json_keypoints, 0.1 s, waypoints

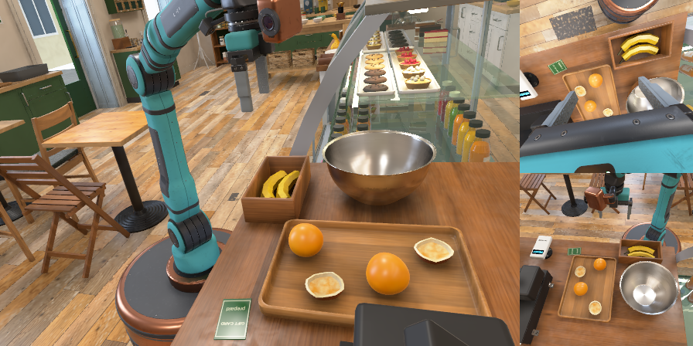R 504 -315 1222, 0 0 -100, 0 100 0, 110. Camera 716 -955 1394, -30 84 -45, 95 27 -14
{"arm": {"points": [504.2, -314.7, 1342.5, 504.1, -379.6, 1222.4, 504.1, -249.6, 1222.5]}}

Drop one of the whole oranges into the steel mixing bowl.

{}
